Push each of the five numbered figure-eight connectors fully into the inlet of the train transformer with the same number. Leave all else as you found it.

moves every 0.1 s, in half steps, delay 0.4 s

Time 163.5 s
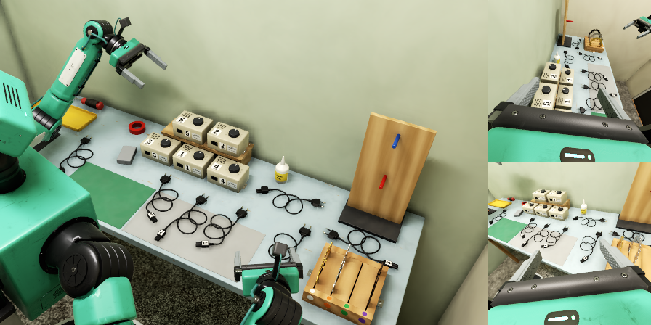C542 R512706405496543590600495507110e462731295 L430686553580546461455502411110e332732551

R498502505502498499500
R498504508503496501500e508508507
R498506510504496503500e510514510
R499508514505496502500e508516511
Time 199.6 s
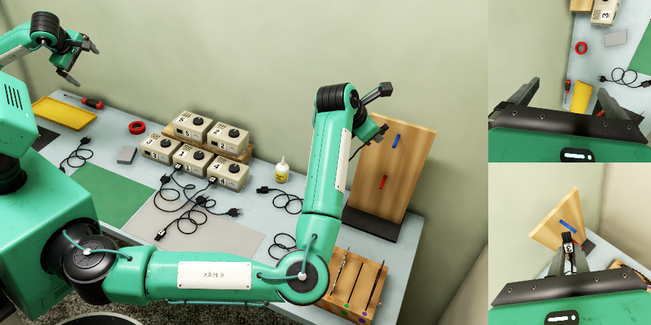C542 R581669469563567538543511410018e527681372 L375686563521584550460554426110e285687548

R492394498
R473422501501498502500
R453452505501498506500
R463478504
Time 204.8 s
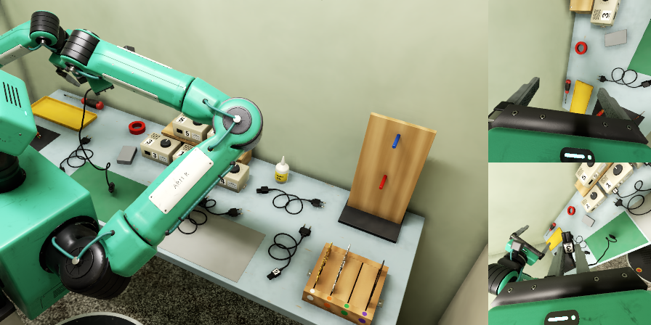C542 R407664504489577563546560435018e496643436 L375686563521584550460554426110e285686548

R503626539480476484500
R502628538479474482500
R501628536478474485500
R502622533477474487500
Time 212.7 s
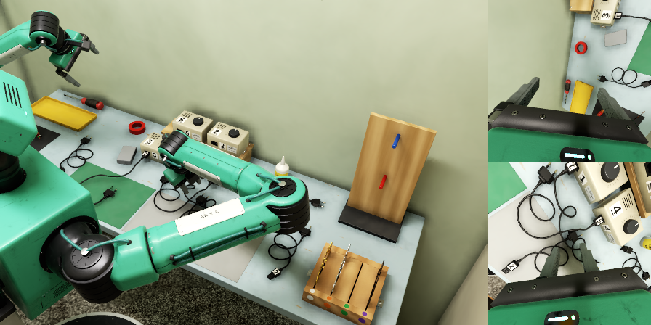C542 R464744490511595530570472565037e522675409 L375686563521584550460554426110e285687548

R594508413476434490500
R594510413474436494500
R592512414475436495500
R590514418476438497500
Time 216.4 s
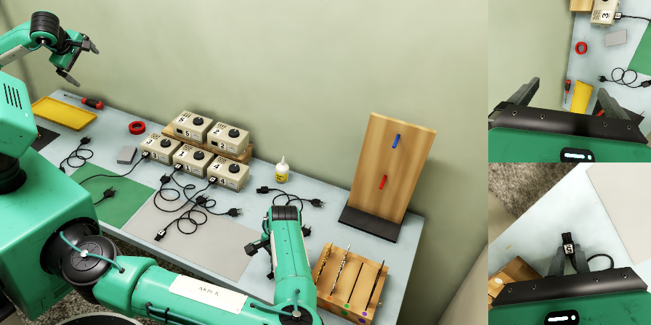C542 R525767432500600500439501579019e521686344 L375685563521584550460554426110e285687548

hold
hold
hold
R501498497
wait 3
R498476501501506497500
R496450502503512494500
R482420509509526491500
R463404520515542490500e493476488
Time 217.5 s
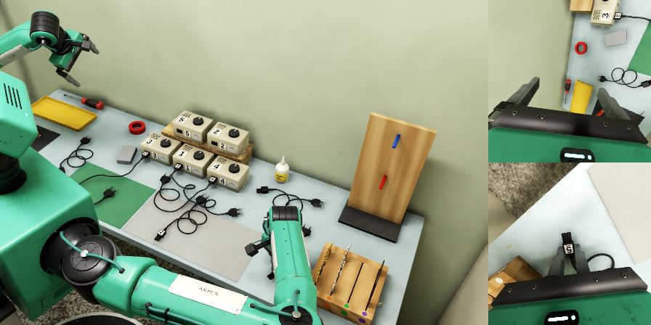C542 R525767432500600500439501580019e521686344 L375685563521584550460554426110e285687548

R434414542519554492500e504474516
R410440560520562499500e516478542
R395464570521566505500e522476566
R389476573523566508500e522472579
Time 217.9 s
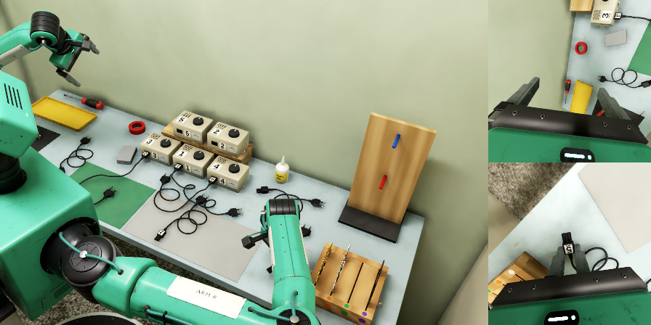C542 R524758433504600502448500585019e519685341 L376686563521584550460554426110e285687548

R387480572524564510500e520472589
R387482572525562512500
R388482574523562513500
R387484577522564515500
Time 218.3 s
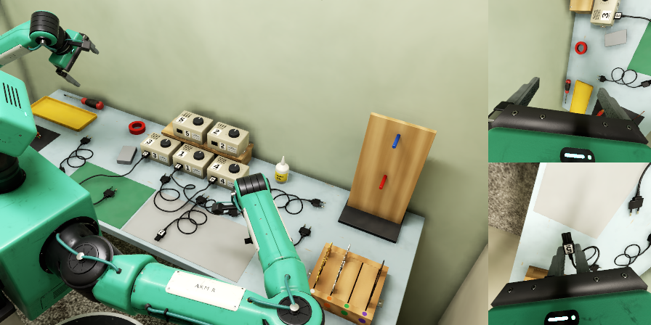C542 R507744445510599513489488599019e522680348 L375686563521584550460554426110e285687548

R390486582519564519500e501478640
R396488585518562520500e489478644
R401488590513562520500e477486651
R407492593510564522500e464494649
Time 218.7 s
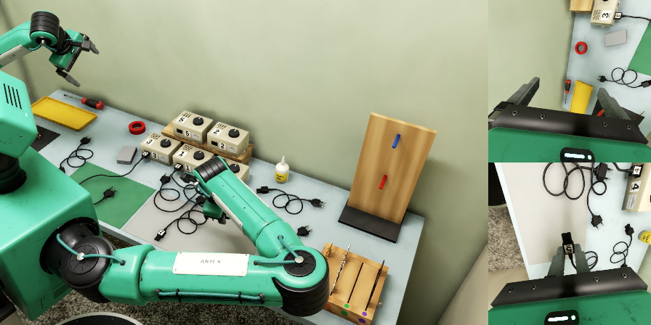C542 R484740460511597524535474590019e526674369 L375685563521584550460554426110e285687548

R413494601504564525500e454500643
R423496605500562525500e445508634
R428496607496562522500e441510623
R434498610493562522500e434512615
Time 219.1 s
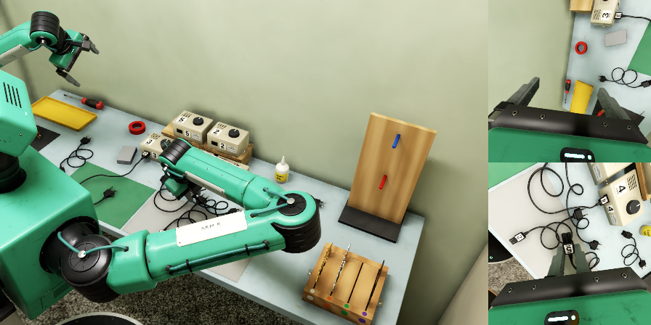C542 R462737479510595530574473561018e523670400 L375686563521584550460554426110e285687548

R443500610490560519500
R452502605489556517500
R467506599489550513500
R486510592488542511500
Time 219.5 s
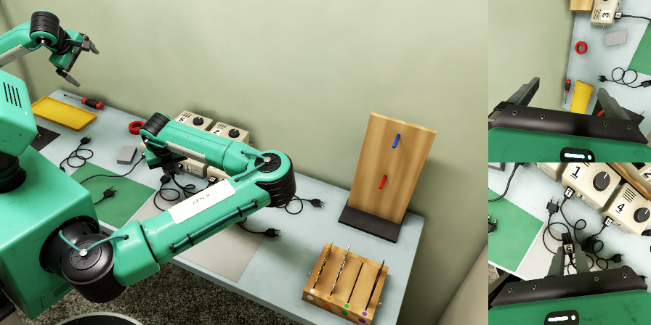C542 R445737501506597525597488521018e512670429 L375686563521584550460554426110e285687548

R504514580488534507500
R519516569488526504500
R528516560491520500500
R530514552491516500500
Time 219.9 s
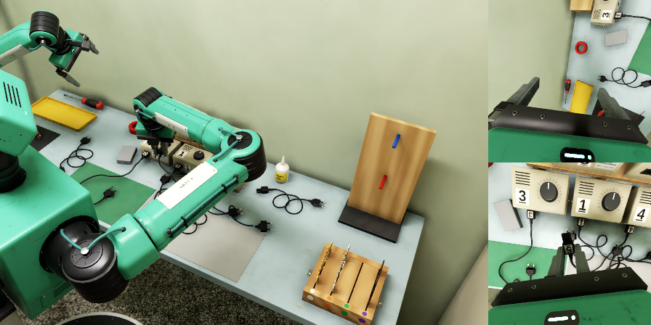C542 R435738524502599514598501481019e497674450 L375686563521584550460554426110e285687548

R524512537493512499500
R517506523496508500500
R509502509
hold
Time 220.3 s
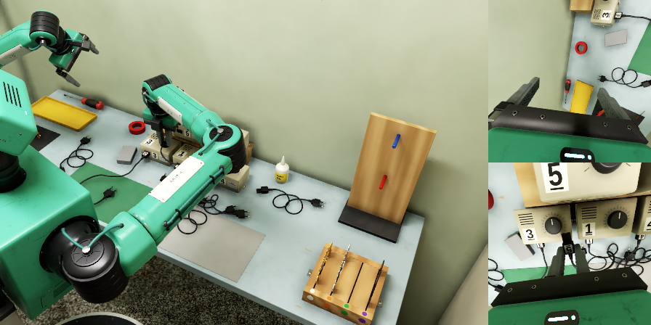C542 R437741540500600504592502461019e486679460 L375686563521584550460554426110e285687548

R501498497
hold
hold
hold
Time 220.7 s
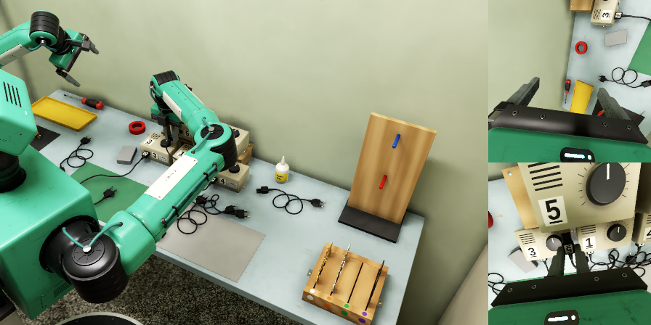C542 R440743546500600500589500455019e482681463 L375686563521584550460554426110e285687548

hold
R501498497
R504498503
R504500507501502502500
R504500507
R505498509503502501500
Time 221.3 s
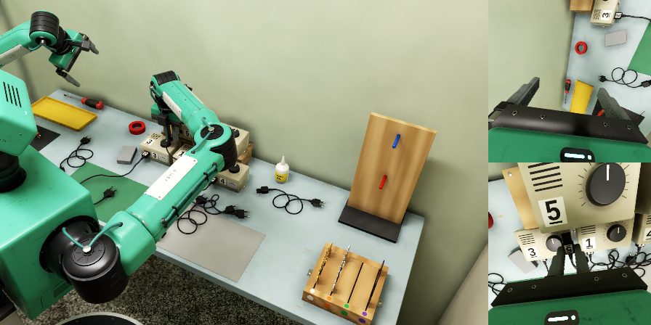C542 R440743546500600500589500455019e482681463 L375686563521584550460554426110e285687548

R505498509503502501500
R504498507
R506498508
R506496508
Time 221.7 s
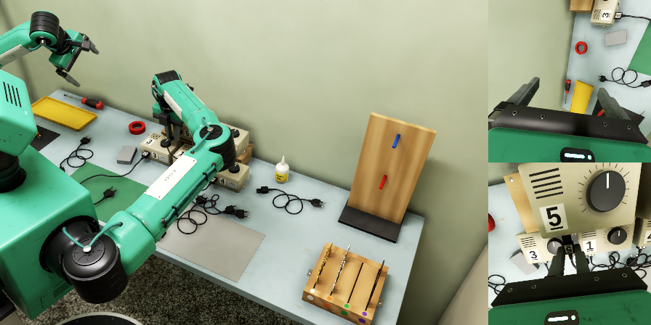C542 R441743548499600500589501454019e481681464 L375686563521584550460554426110e285687548

R506498508
R507498510
R508498511
R508498511
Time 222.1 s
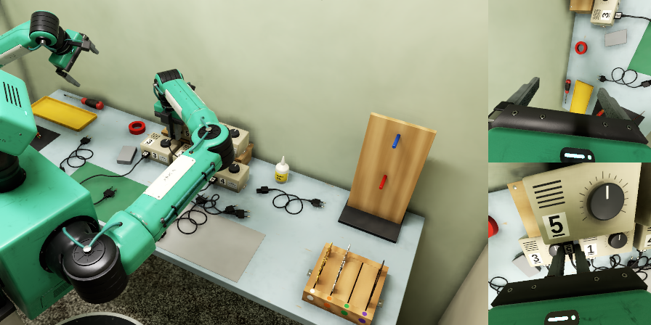C542 R442743550499600501589502454019e480682465 L375686563521584550460554426110e285687548

R510498515
R511498517
R512498518
hold
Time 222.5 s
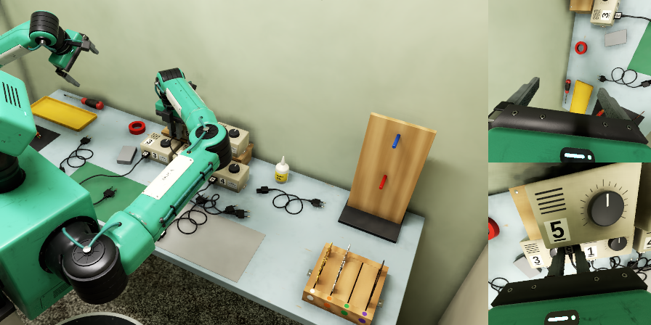C542 R443743552498600500589502454019e478682465 L375685563521584550460554426110e285687548

R502498499502500499500
hold
hold
hold
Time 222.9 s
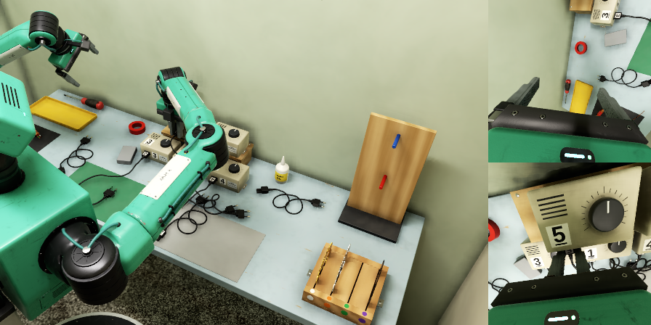C542 R443743553498600499589501454019e476683467 L375685563521584550460554426110e285687548

hold
hold
R501498497504500500500
R499498494
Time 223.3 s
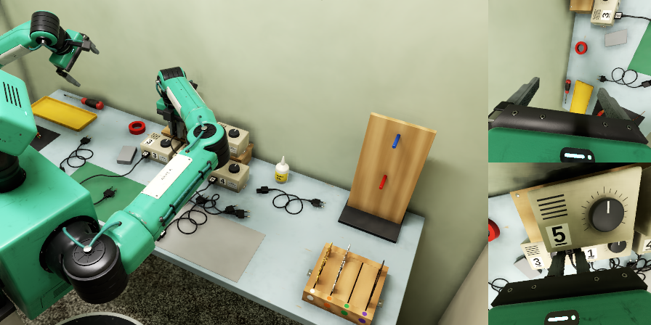C542 R443743553498600499589501454018e477683466 L375686563521584550460554426110e285687549

hold
hold
hold
R498498492500500500519
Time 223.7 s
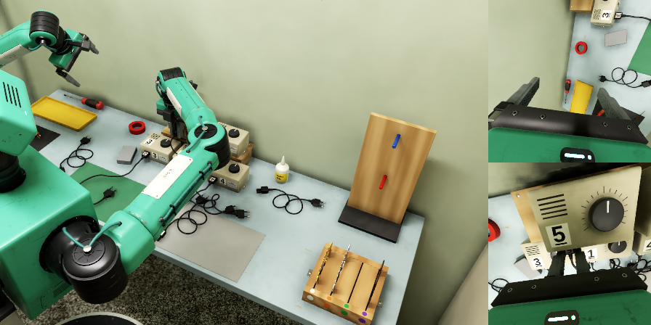C542 R443743553498600501589502454018e478683466 L375686563521584550460554426110e285687548

hold
hold
R501496497
hold
hold
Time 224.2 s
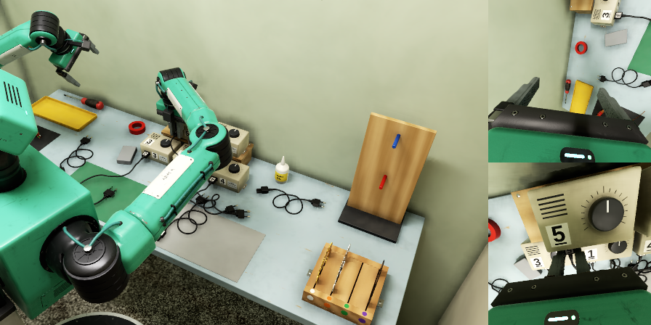C542 R443744553499600501589502454021e478682466 L375686563521584550460554426110e285687548

hold
hold
hold
hold
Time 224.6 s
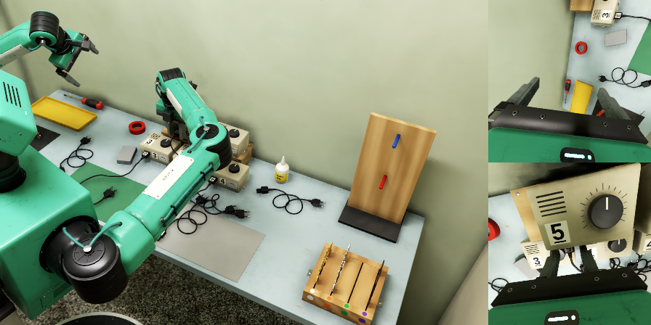C542 R443743552499600501589502454037e479682465 L375686563521584550460554426110e285687548

R503498496
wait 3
R498488483504490498500
R494476464508476498500
R493460440512458496500
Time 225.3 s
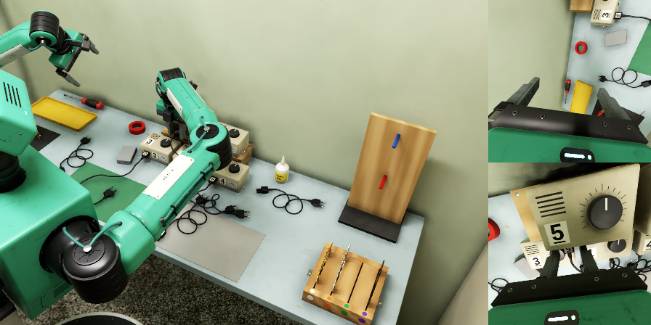C542 R443743552499600501589502454037e479682465 L375686563521584550460554426110e285687548

R491452421515444494500
R494460417518434491500
R496476420515432490500
R496488429514432488500
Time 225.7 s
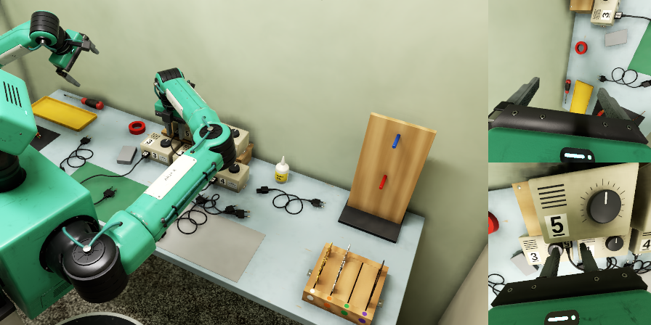C542 R443741549499600504592502462037e482680463 L375686563521584550460554426110e285687548

R498498433513432486500
R500504436512434484500
R502508436510434481500
R503510437507434480500
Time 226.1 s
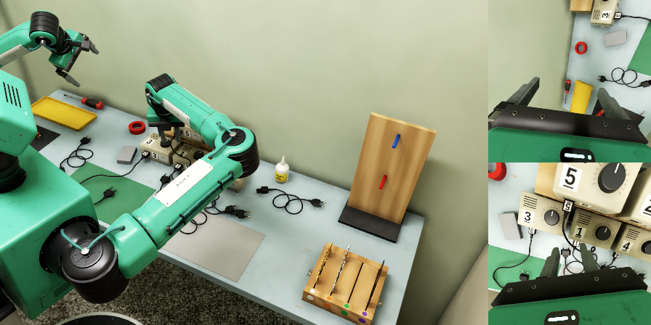C542 R441734533502599516600497506037e496674451 L375685563521584550460554426110e285687548

R501512438505434479500
R502514440502432478500
R502514440498432479500e520492469
R502516440494434480500e516490471
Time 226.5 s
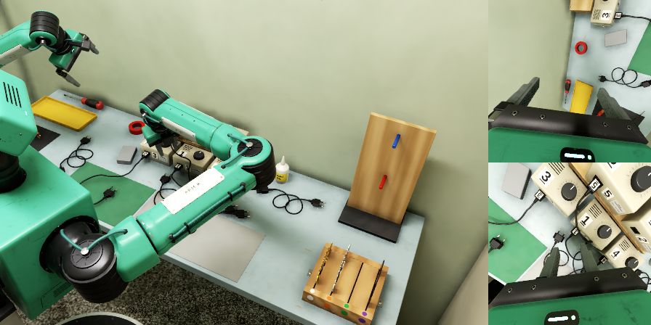C542 R441734520503596527584483551037e505673440 L375686563521584550460554426110e285687548

R501518438491434480500
R502520440488434482500
R503520442484434483500
R503522442481434485500
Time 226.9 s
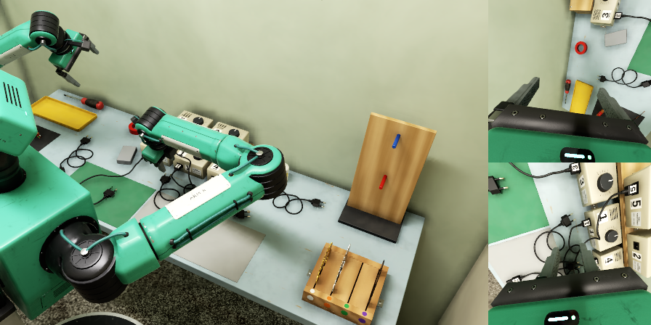C542 R441737507504595531546471584037e510672433 L375686563521584550460554426110e285687548

R500522441480434488500
R500524441481434490500e509500486
R502526440480432493500
R503528437480432493500
